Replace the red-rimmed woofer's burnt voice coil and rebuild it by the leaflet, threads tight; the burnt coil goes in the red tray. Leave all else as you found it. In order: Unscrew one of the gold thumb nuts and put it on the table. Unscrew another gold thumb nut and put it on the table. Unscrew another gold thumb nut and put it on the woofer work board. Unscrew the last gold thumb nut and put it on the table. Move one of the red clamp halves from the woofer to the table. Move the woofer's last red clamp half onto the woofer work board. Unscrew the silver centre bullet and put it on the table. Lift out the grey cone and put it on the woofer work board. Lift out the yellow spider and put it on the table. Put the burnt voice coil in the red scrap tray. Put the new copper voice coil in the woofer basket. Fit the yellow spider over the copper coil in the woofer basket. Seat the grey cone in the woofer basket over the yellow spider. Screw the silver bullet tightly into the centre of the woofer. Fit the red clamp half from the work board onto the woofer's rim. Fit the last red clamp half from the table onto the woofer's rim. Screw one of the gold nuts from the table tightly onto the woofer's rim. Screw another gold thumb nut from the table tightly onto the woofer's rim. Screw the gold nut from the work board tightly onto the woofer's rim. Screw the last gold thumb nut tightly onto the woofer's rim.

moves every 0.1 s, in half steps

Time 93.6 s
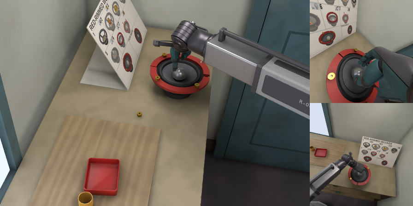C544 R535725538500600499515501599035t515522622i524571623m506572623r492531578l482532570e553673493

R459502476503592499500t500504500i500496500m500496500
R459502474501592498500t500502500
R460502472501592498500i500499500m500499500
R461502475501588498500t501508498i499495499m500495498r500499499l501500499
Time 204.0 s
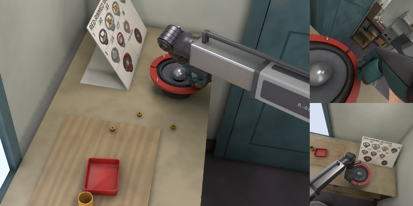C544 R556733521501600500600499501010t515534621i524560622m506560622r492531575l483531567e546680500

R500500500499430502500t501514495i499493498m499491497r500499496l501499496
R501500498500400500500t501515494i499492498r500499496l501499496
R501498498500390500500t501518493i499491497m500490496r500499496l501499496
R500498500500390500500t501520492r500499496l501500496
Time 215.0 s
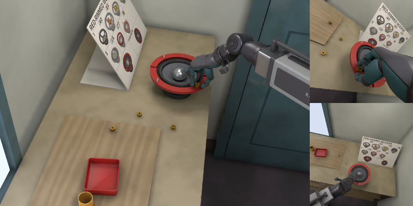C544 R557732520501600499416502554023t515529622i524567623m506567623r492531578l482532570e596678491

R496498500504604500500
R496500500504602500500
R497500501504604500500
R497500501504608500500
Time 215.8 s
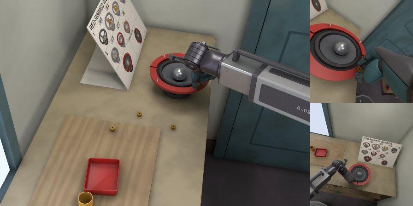C544 R556732520499600500557501582023t515529622i524567623m506567623r492531578l482532570e566679478

R496502503501610498500
R498502504499612497500
R496500503499612497500
R496500503499592497500
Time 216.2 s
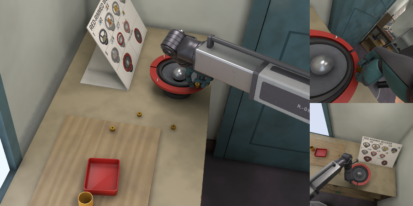C544 R556733520499600501597501523023t515529622i524567623m506567623r492531578l482532570e549680494

R499500502499550497500
R502500501498516499500
hold
R497500501498500499500
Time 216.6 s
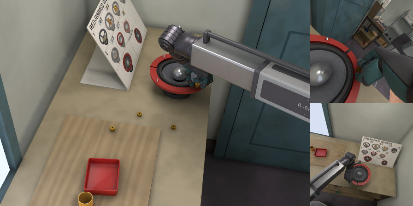C544 R556733520500600500600500501023t515529622i524567623m506567623r492531578l482532570e547680500

hold
hold
hold
Rt500502500i500493499m501497500
Rt500504501i500492499m501495500
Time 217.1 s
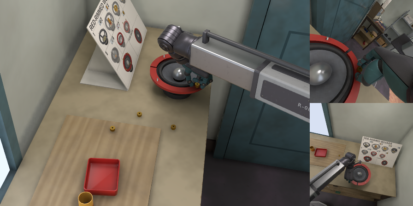C544 R556733521500600500600500501020t515529622i524564623m506566623r492531578l482532570e546680500

Rt500504500m500495500
Rt500504500m500494500
Rt501501500m500499500
Rt501505498i499497499m500498498r500500499l501500500
Rt501508497i499495499m500497498r500499496l502499496
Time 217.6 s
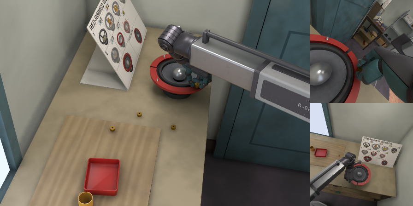C544 R556733521500600500600500501013t515533622i524560622m506561623r492531578l482532570e546680500

hold
R499500502500484500500i499495499r500499496
R500500500500440500500i499494499m499496499r500499496l502499496
R500500500500404500500t501507498r500499496
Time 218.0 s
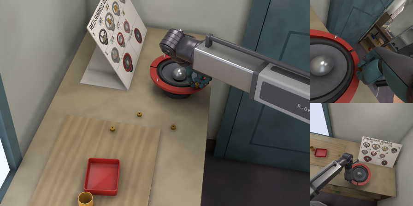C544 R556733521500600500598500521011t515534621i524559622m506561622r492530574l483531565e548680495

R500500500500392500500t501508497m500495498r500499496l501500496
R500498500500390500500t501510497i499494499r500499496l501500497
R501498498500388500500r500499496l500500497
R501498498500388500500r500499496l500500497
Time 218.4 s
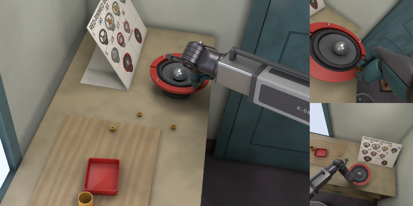C544 R556733520501600499542501591010t515534621i524558622m507560622r492529569l483530560e564680479

R500498500499388502500r500499496
R501500498499390502500
R503500499501392503500r500500497l501501498
R503500499501394503500
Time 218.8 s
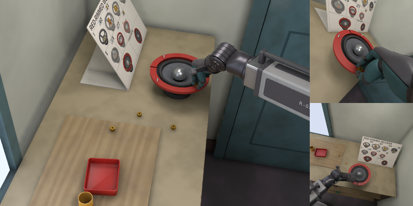C544 R556733520501600500462501593010t515535621i524559622m507561622r492528566l483530557e584679477

R500500500499398502500
R500500500496398503500m499494498r499501498
R502500501496394503500
R501500503498392504500
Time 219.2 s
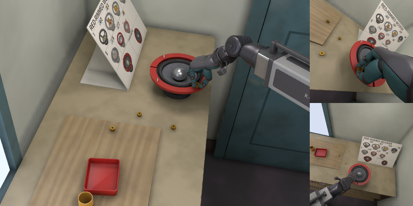C544 R556733520502600500408501539009t514535621i524558622m506561623r492529564l483531556e596679490

R499500502498388504500
R499500502496388503500
R498500504496388500500
R498500504496388500500
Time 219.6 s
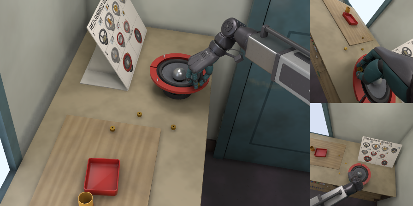C544 R556733521501600501409501458009t514535621i524558622m506560622r492529564l483531556e593679511

R498500504496390500500t504510496r500500498l500500501
R498500504496390500500
R497500501496388498500
R497500501496396498500
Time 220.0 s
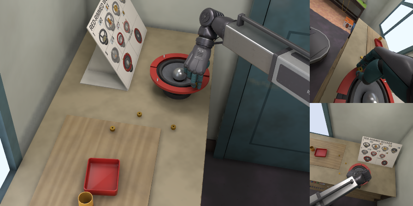C544 R556733521499600501470501405009t515535621i524558622m506560622r492529564l483531556e577680526

R497494501496434498500
R499490502
R499492502
hold
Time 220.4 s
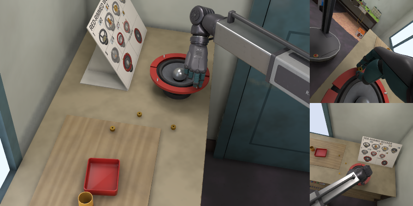C544 R556731521500600500488500401009t515535621i524558622m506560622r492529564l483531556e570679528

hold
hold
R498496499500522500500t502509498m500497499
R498490499501544498500t501508498
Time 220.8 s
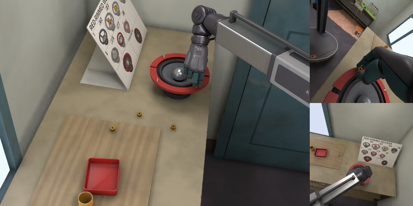C544 R556731521500600500477500403009t515534621i524558622m506560622r492529564l483531556e571679528

R487474500500556500500t501507498i499496499m500498499
R469464505502558501500
R435474506502534501500i499497499
R403490507t502507498r500500499
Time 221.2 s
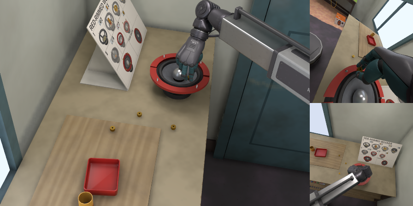C544 R546725522501600500448500415010t514534622i524558622m506560622r492529564l483531556e573674526

R386498505500516500500t502506498
R384500502500538500500l501500502
R382500496501556503500
R384500493503564504500
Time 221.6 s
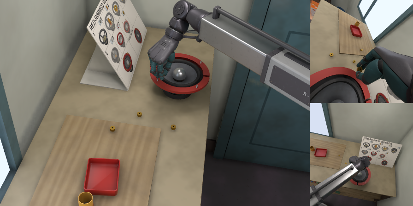C544 R521725522501600499424501435010t514534622i524558622m506560622r492529564l483531557e556674525

R382498487503568504500
R382498483501568503500
R380500478502568501500
R377500474504570502500
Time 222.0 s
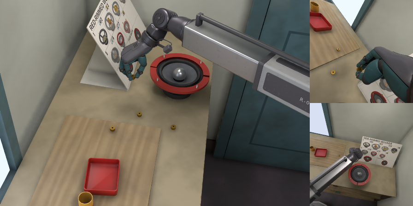C544 R495725518502600499402502480010t514534622i524558622m506560622r492529564l483531557e541673513

R377498470504570502500m500498500r499501500l501500502
R379500466504570502500
R382508463505568503500
R393522464505560504500
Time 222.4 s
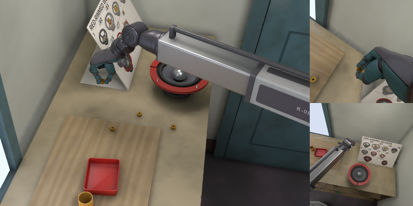C544 R472726512502600499403502525010t514534622i524558622m506560623r492529566l483531558e520674495

R421546471503544504500
R457570484502524501500
R483586494502510501500
R496588498
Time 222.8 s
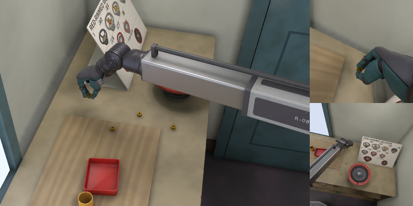C544 R461742508500600499411501546010t514534622i524558622m506560623r492529566l483531558e509686486

R500578500
R500562500
R502544501
R502528501
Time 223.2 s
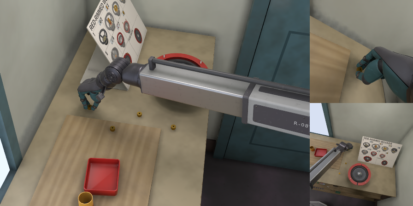C544 R461755507500600500411500546010t514534622i524558622m506560623r492529566l483531558e508698486

R500522500
R500518500t501504499i499497499r500500499l500500501
Rt500502500i500499500m500499500
Rt500499500i500501500m500501500r499500500l501500500
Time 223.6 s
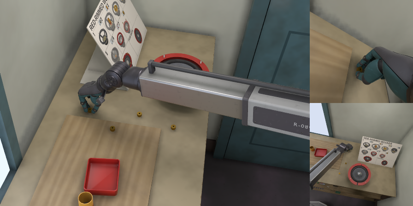C544 R461758507500600500411500546011t514533622i524559622m506561623r492529566l482531558e509702486

R499500502r499500500l501500500
Rt500499500i500501500m500501500r500500499
Rt500499500i500501500m500501500r500500499
Rt500497500i500503501m500503500
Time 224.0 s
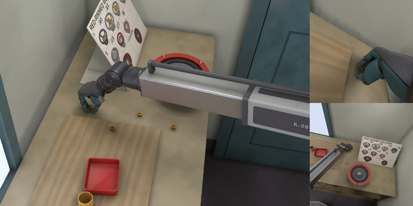C544 R461758507500600500411500546014t514532622i524560622m506562623r492529566l483531558e508702486

Rt501494500i500508501m500506500r500500503l500500502
Rt501495500r500501507l500501505
Rt501498500i500505500l500500507
Rr499502505l500501508
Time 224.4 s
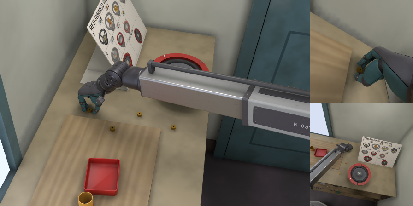C544 R461758507500600500411500546025t515527622i524567623m506567623r492530572l483531562e508702486

Rr499501506l500501507
Rl500501506
Rr500500502l500501502
Rr500500501l500501502
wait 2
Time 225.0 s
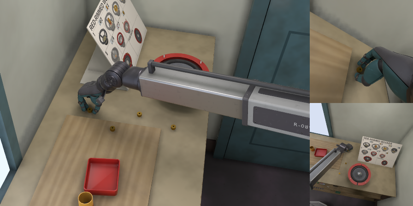C544 R461758507500600500411500546025t515528622i524568623m506568623r491531578l482532569e508702486

R500474500
R500444500l500500501
R502420501
R502410501
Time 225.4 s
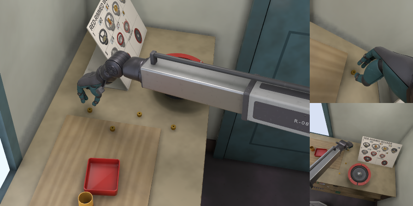C544 R461747507500600500411500546025t515528622i524568623m506568623r491531578l482532570e509693486

R501404503
R509406504500504500500t500498500i500501500m500501500
R542428514502520501500i500502500m500502500
R578450522502538501500t500498500
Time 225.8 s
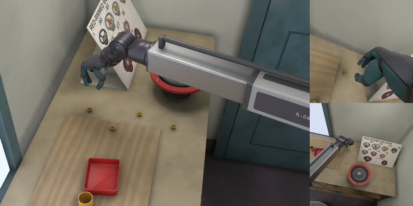C544 R467727509499600501416499555028t515526622i524569623m506569623r491531578l482532570e512676485

R605476526501550503500
R618494526503556504500
R622500523504558502500
R620502518504558500500
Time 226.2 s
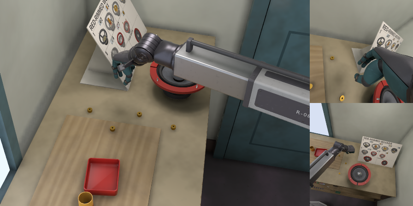C544 R492725514497600502445497584029t515526622i524570623m506570623r491531578l482532570e531674479

R622502514504560500500
R621502512504560500500
R618504508505558498500
R615504505504558497500
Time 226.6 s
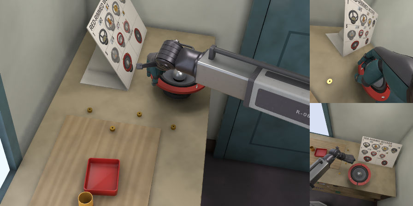C544 R518725516498600506486493599029t515526622i524570623m506570623r491531578l482532570e547675473

R609506499504556497500
R596512495504550497500
R562526496504532497500
R529534500502516496500
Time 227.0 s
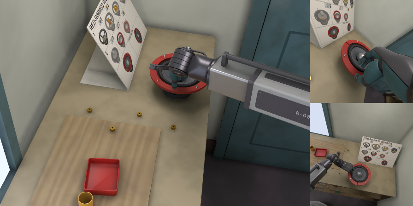C544 R536728515501600509516491598029t515526622i524570623m506570623r491531578l482532570e556677470

R509526500
R500510500
hold
hold
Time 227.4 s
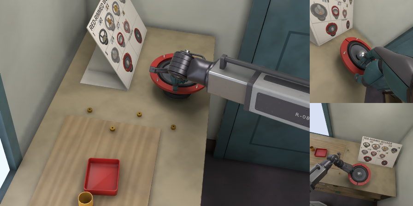C544 R536731515502600509517491598029t515526622i524570623m506570623r491531578l482532570e555680470

R499514502500502500500
R499524502500504500500
R498522504
R500510504
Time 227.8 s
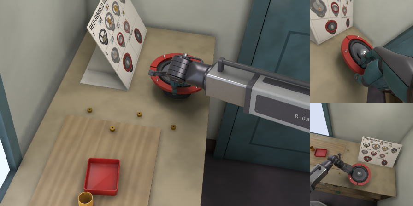C544 R536734516502600509519491598029t515526622i524570623m506570623r491531578l482532570e555683470

R501506503
R499506497
R497510496
R499510497
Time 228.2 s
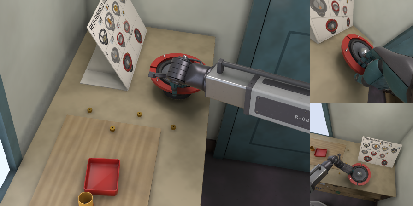C544 R536736515502600509519491598029t515526622i524569623m506570623r491531578l482532570e555684470

R498508499
Ri499500500m501499499
hold
Rt500502500i500501500
R500504500t500505500
Rm499500500
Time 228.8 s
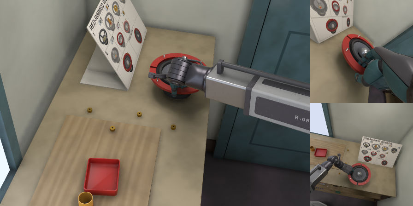C544 R536736515502600509519491598028t515527622i524570623m507570623r491531578l482532570e555685469

Rt500504500
Rt500504500i500501500
Rt500504500
Rt500501500
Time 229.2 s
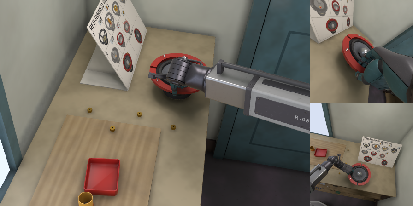C544 R536736515502600509519491598023t515533622i524570623m506571623r491531578l482532570e555685469

Rt500504498i500498500m500497499r500500499l501500500
Rt501512495i499494499m500493498r500499496l501500497
Rt502519492i499490498m500489496l502499496
Rt502517493i499490498r500499496
Ri499490498r500499496l502500496
Rr500499496l501499496
Rr500499496
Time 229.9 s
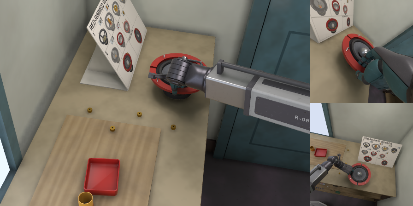C544 R536737515502600509519491598019t515535621i524569623m506569622r492529572l483531563e555685469

Rr500499496l501499496
Rr500499496l501500496
R501496503
R500490504r500499496l500500498
R500482504
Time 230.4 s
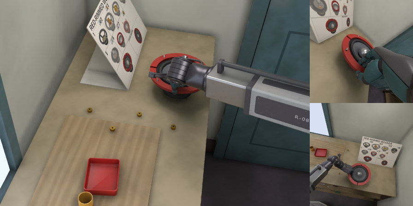C544 R536736515502600509519491598019t515535621i524569623m506569622r492529569l484530559e555684470

R498474504r500500496l500501498
R499468502
R499470502
R499482502r500500497
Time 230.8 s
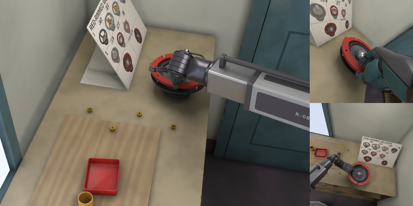C544 R536729516502600509519491598019t515535621i524569623m506569622r492528566l483531556e555679470

hold
hold
hold
R502486514500494500500
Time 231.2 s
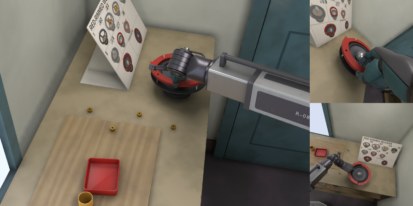C544 R536728516502600509518491598019t515535621i524569623m506569622r492528565l483531556e555678470

R503474530500484500500
R508480553500474500500
R512492572500466500500
R515500583502462501500
